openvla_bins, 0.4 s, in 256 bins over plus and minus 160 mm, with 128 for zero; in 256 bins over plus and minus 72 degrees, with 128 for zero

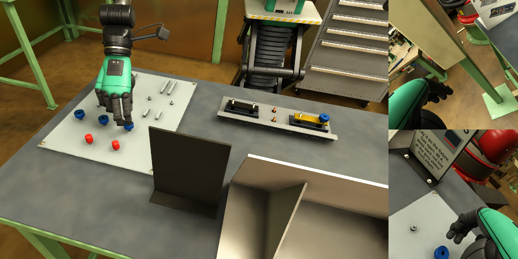R -165 -39 609, -5 72 69, 1 69 -72, 35, tips 15 22 124, 24 72 125, 7 72 125, -10 40 66, -21 39 60. L 795 -239 642, -6 72 69, 10 -68 72, 96, tips 15 12 123, 21 -106 124, 4 -106 125, -13 -107 122, -28 -104 102. Base. Camera 457, 6 -72 -69

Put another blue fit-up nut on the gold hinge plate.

126 142 141 128 128 128 80 128 131 128 128 127 128 128 126 128 128 128 128 128 128 127 128 128 128 128 128 128 255 128 128 128 128 128 128 128 128 128 128 128 128 128 128 128 128 128 128
